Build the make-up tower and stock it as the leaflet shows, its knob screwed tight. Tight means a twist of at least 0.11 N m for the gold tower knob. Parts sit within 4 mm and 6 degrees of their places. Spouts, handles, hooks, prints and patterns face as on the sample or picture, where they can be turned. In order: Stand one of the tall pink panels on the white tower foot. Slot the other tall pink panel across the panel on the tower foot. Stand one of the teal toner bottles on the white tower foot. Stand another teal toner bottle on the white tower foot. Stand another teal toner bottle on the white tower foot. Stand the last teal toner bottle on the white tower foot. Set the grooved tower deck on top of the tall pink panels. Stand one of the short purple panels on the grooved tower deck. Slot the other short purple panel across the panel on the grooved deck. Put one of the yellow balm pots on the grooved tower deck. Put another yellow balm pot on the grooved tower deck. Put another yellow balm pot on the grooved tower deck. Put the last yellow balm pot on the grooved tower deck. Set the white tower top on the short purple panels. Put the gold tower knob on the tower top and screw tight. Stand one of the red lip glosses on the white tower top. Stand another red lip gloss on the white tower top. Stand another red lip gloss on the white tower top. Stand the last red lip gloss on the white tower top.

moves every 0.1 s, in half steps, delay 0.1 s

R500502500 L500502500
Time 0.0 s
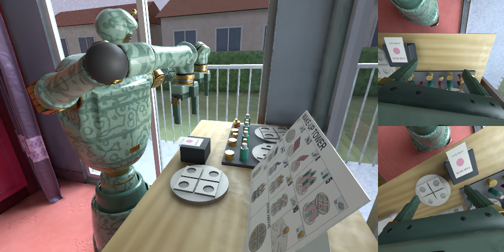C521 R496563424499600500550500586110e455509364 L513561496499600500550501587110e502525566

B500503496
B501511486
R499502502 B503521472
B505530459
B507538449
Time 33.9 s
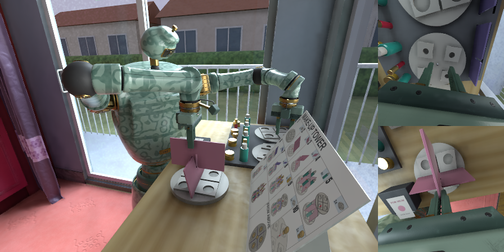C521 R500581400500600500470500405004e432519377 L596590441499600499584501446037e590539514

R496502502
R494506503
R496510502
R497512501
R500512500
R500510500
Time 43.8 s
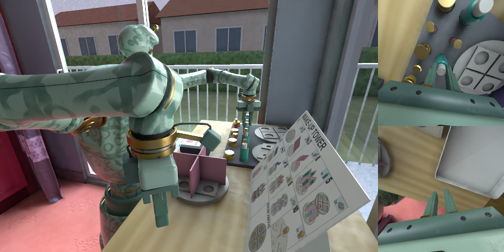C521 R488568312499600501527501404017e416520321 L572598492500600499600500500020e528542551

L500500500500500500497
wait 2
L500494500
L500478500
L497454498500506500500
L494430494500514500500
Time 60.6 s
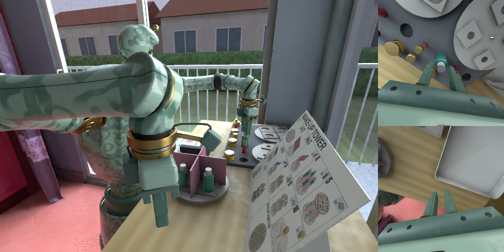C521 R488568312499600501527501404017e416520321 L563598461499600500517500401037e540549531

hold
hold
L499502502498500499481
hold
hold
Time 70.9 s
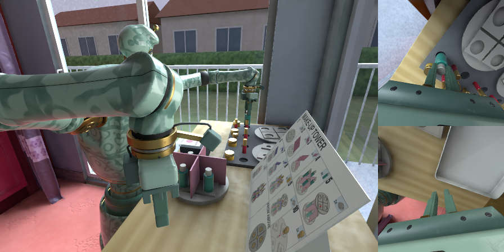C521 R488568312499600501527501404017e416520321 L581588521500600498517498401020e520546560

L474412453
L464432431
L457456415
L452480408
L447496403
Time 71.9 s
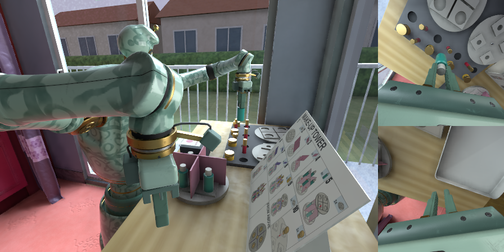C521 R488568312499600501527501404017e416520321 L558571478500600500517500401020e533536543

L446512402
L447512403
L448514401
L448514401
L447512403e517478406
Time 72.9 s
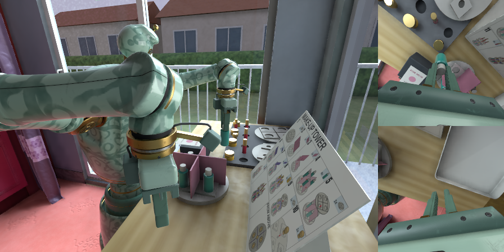C521 R488568312499600501527501404017e416520321 L531577428499600501517501402020e543529499

L450516407
L459542423
L471564446
L485562473
L495548493
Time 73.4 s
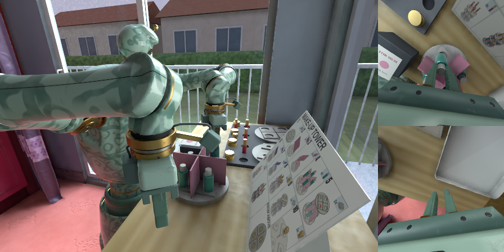C521 R488568312499600501527501404017e416520321 L519586406499600501517501402020e539533476

L498526499
hold
hold
L499502502
hold
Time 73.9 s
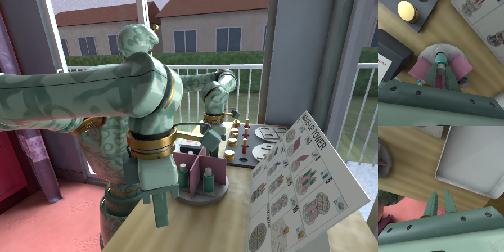C521 R488568312499600501527501404017e416520321 L519592405499600500517500402020e540537474

L499506502
L500510500
L500514500
L499514502
L499514502
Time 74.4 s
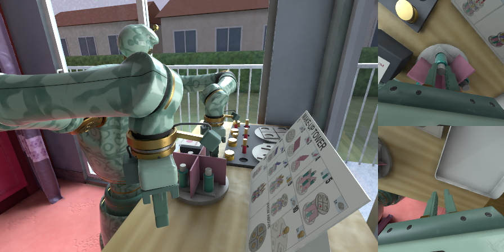C521 R488568312499600501527501404017e416520321 L519594405499600500517500402020e540538474

L499514502
hold
hold
L500504500500500500513
hold
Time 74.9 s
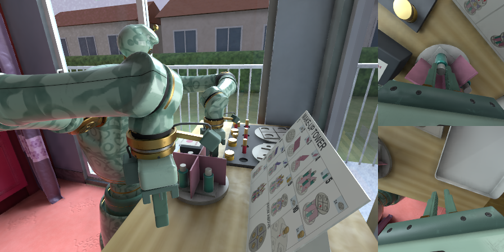C521 R488568312499600501527501404017e416520321 L519596405499600500517500402020e540540474

hold
hold
L499498502
L499486502
L502472504
L516460516502496497500
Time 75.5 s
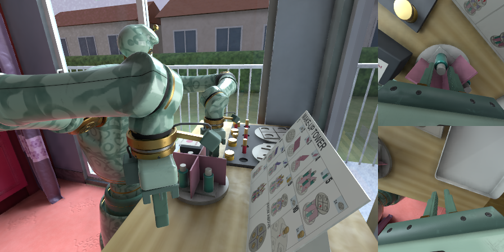C521 R488568312499600501527501404017e416520321 L519595405499600500517500402033e540539475

L534458533504494493540
L555478552503492490540
L572502567504488489540
L579512575506488490525
L577510574506488490500
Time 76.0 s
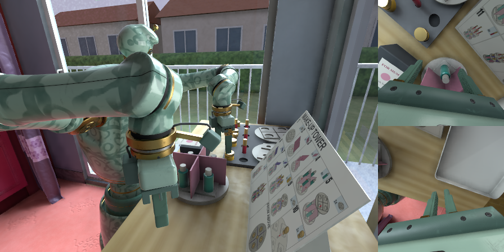C521 R488568312499600501527501404017e416520321 L533588418507600504525502403098e543533489

L577510574507488488500
L577512574507488488500
L578512573505488487500
L580512574505490487500
L577510574506490490500
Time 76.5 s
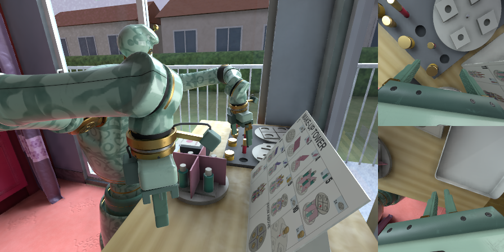C521 R488568312499600501527501404017e416520321 L555591438517598510536503407098e544535507

L577510574506488490500
L577512574505488487500
L577512574505488487500
L577510574505488487500
L577510574505488487500
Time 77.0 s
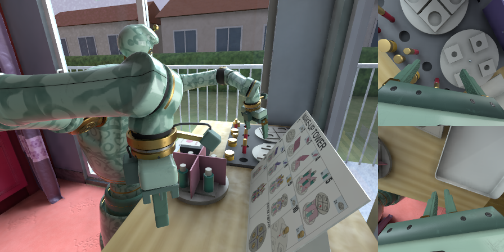C521 R488568312499600501527501404017e416520321 L577593458526595516547502412098e543540520

L578510573505488487500
L576510572507490488500
L576510572505490487500
L576510572505488487500
L573518570504488489500
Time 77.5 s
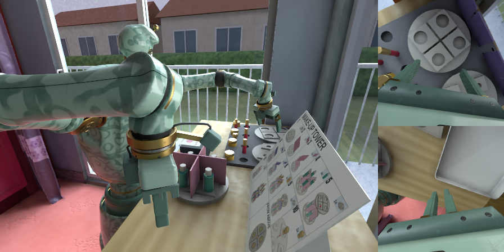C521 R488568312499600501527501404017e416520321 L597596476533591523555501417098e542544526

L565526560504490489500
L541532537503492490500
L515532513502496492500
L503520502
hold
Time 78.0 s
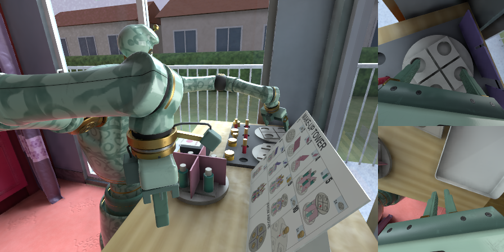C521 R488568312499600501527501404017e416520321 L611603489539587530562499422098e541549527

hold
hold
L498512499
L498522499
L500526500
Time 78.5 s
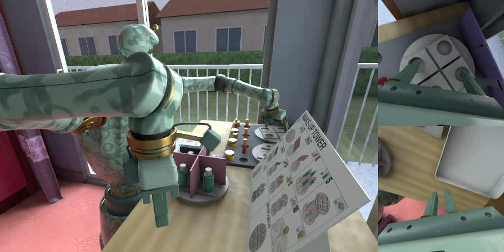C521 R488568312499600501527501404017e416520321 L611605489539587530562498422098e541550527

L500524500
L498516499
hold
hold
L500500500499500502479
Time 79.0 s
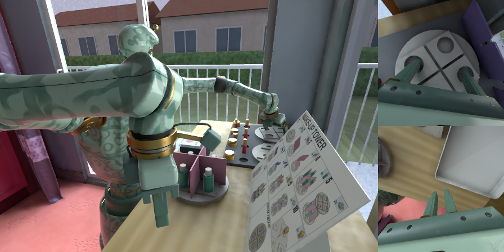C521 R488568312499600501527501404017e416520321 L611609489539587530562498422098e541552526

hold
hold
hold
L499500502
L499488502500500500493
L498470499500500500504
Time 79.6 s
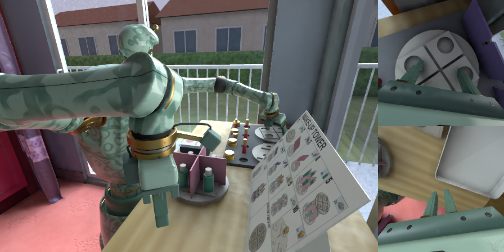C521 R488568312499600501527501404017e416520321 L611608489538588529562499422082e541551526

L496442495501508498500
L488422489501518498500e493462519
L469426470498526499500e492462523
L447440451499532502500
L432462438500534500500
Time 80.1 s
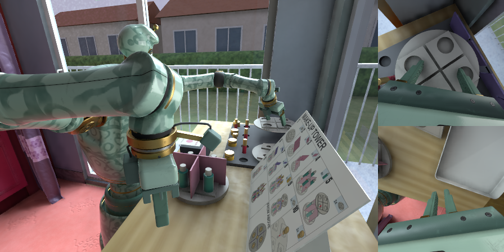C521 R488568312499600501527501404017e416520321 L605590483544587521546499411082e540544531

L425480429500534500500
L423488430500534500500
L421488429500536500500
L421490429499536502500
L420490426499536502500
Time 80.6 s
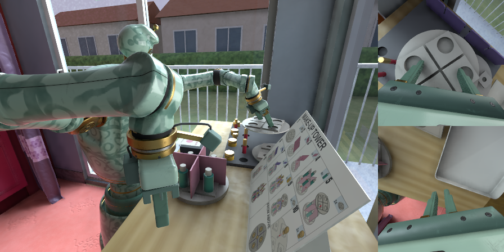C521 R488568312499600501527501404017e416520321 L583586464549587506514499401082e539542532

L420488426500536500500e509484473
L419488428500536500500e509480468
L419490428499536502500
L419490428499534502500
L419490428500534500500
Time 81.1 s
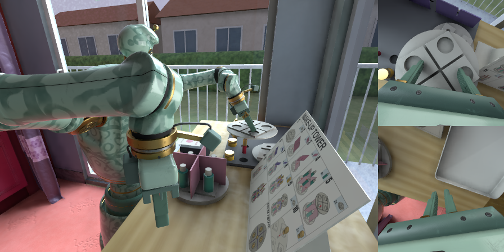C521 R488568312499600501527501404017e416520321 L561583444548587489480499402082e542538522

L419488428500536500500
L419488428499536502500
L418488430499536502500
L418488430500536500500
L418488430500536500500
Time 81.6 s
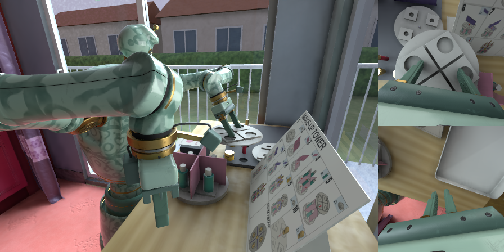C521 R488568312499600501527501404017e417520321 L539579425542587475448500415082e544535506

L418488430497536501500
L418488430497536501500
L418488430500534500500
L417490432500534500500
L420498435500534500500
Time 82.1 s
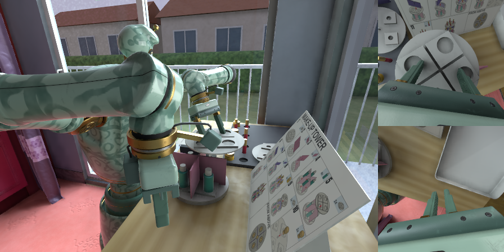C521 R488568312499600501527501404017e417520321 L516576405531587462422500437082e542533485

L430508441499532502500
L455520462497526501500
L481528485497516501500
L495520497
L499508502500502500500
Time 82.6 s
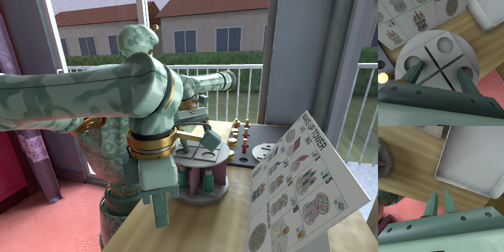C521 R488568312499600501527501404017e416520321 L505580397522587456411499453082e540538476

hold
hold
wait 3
L502500501
hold
L499500502
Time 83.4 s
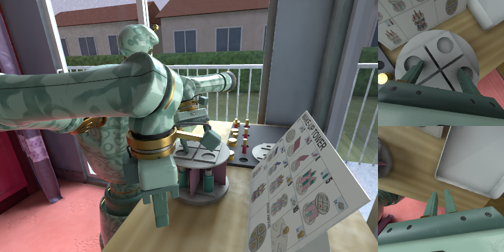C521 R488568312499600501527501404017e416520321 L506581397522587456411499454082e541539476

hold
hold
L499504502
L499510502
L499512502
L499512502
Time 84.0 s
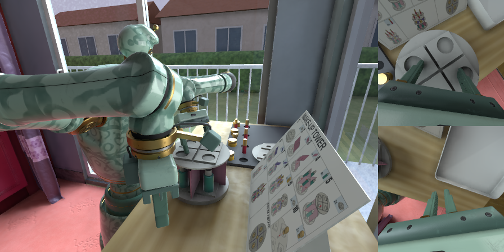C521 R488568312499600501527501404017e416520321 L506582397522587456411499454082e541540476

L499514502
L500514500
hold
L497502501
hold
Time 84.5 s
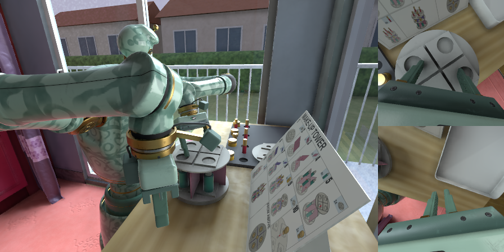C521 R488568312499600501527501404017e416520321 L506585397522587457411500454081e541542476

hold
L499504502500500500519
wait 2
L498502499
L498500499
L500488500
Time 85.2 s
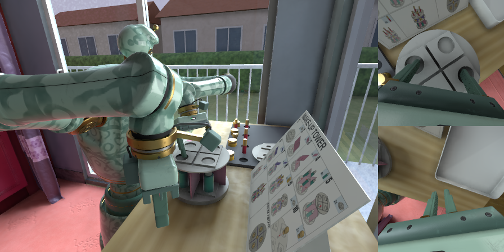C521 R488568312499600501527501404017e416520321 L506585397522587457411500454100e541542476

L501472503
L504452509499492502500e499464509
L511444518498484503500e499450518
L524464539497476505500e505456540
L536490562498468508460e512476560
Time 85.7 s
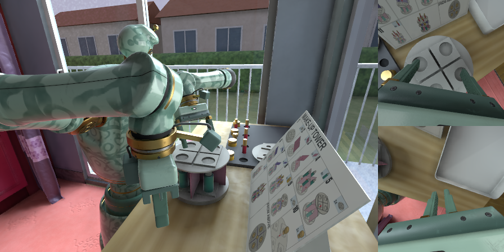C521 R488568312499600501527501404017e416520321 L507575399524587457414498449100e541535478

L542506571497466510460e513488570
L542514571497466510460
L542514571498466508461
L541512572498466508500
L541514572498464508500
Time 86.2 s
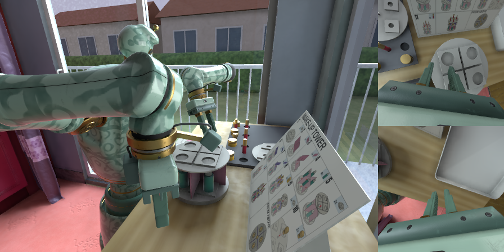C521 R488568312499600501527501404017e416520321 L518575417529588463435490425023e544532497

L541516572498464508500
L541514572498466508500
L542514571498466508500
L542514571498466508500
L541514572498466508500
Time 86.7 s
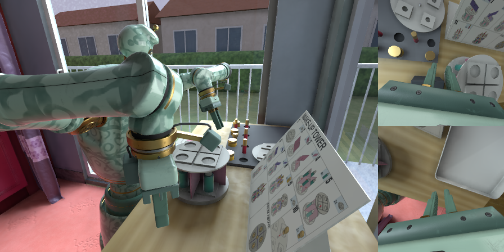C521 R488568312499600501527501404017e416520321 L530578437533589470465483408022e542533519

L540514571498466508500
L540514571497464510500
L541514572498464508500
L541514572498466508500
L541514570498466508500
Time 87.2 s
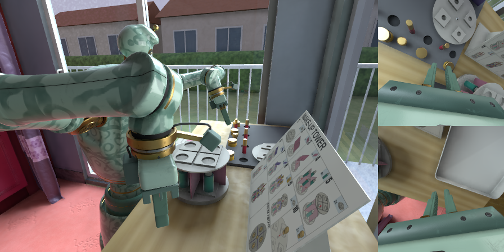C521 R488568312499600501527501404017e416520321 L543582458534592479502477403022e533539543

L541512570498466508500
L540512571498466508500
L540514571498466508500
L538514570498466508500
L538514570498466508500
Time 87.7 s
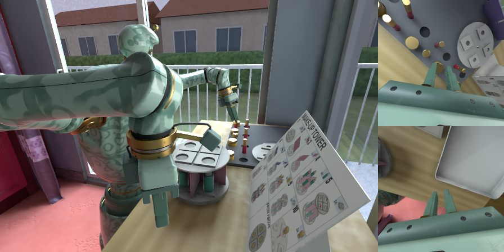C521 R488568312499600501527501404017e416520321 L554585476532594487532476408022e525542555

L540514571498466508500
L540512571496466507500
L538512570496466507500
L538514570498466508500
L539514569498464508500
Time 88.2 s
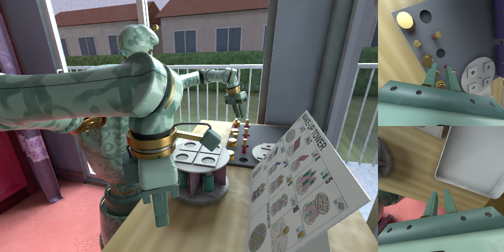C521 R488568312499600501527501404017e416520321 L566588497527596493565477427022e515546564

L538512566498466508500
L529510554499474506500
L519508536498484503500
L509504517500492500500
L501502505
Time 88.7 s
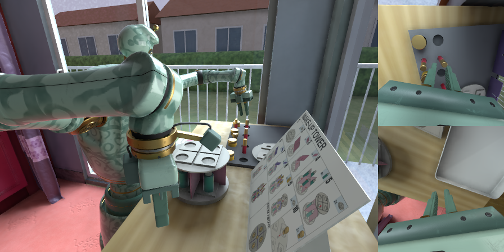C521 R488568312499600501527501404017e416520321 L574591511522598497582480446022e513546566

hold
L500502500500500500500
hold
hold
B500504493
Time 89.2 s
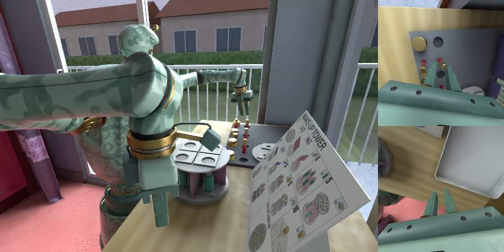C521 R488568312499600501527501404017e416520321 L575591511522598497582480446022e513546566

B499512481
B499520467
B499527455
B499534445
B499539437
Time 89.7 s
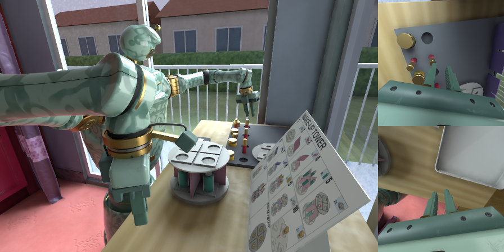C521 R477568313499600501518501402017e407520329 L582591503522597495576480439022e526546563

B499542432
B499544428
B499544428
B499543430
B499540435
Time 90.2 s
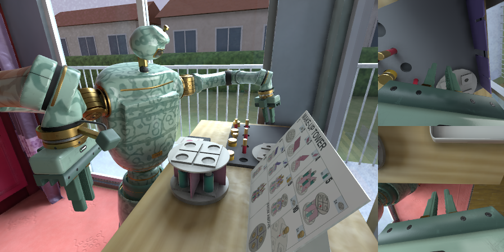C521 R445568324500600501489501401017e380520362 L600591475519598489555480419022e567546547

B499535442
B499529452
B499523463
B499515476
B500507489
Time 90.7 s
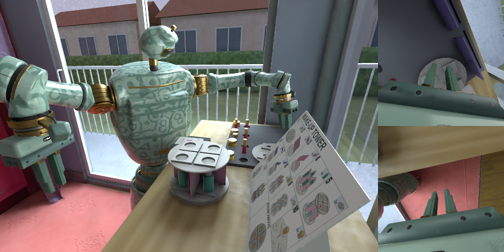C521 R427568335500600501471501404017e372520381 L607591456517598486540480411022e585546535

hold
hold
hold
hold
L512504511501492503500
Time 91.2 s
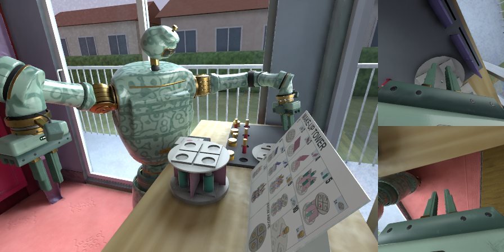C521 R426568336500600501469501405017e371520383 L608591453517597486538480410022e587546533

L525506521500484504500
L536508530500474507500
L542508536502466508500
L544508537502464508500
L543508538502464508500
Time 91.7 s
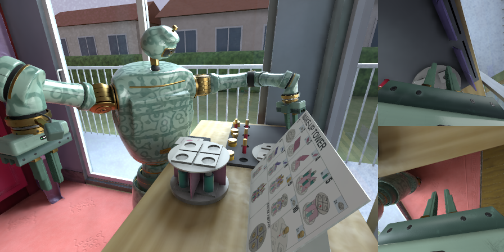C521 R426568336500600501469501405017e371520383 L616592460513599490558484420022e586547535

L543508538501464510500
L544508537502464508500
L542508536502464508500
L542508536502464508500
L544508537502462508500
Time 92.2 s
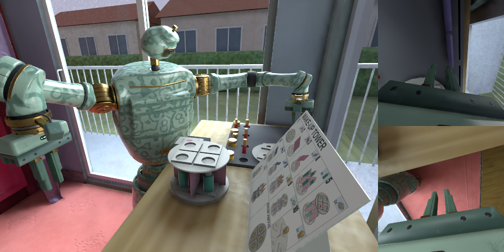C521 R426568336500600501469501405017e371520383 L629594470506600495583492445022e586547534

L542508536502464508500
L536506530502470508500
L528506523501476505500
L514504515501486503500
hold
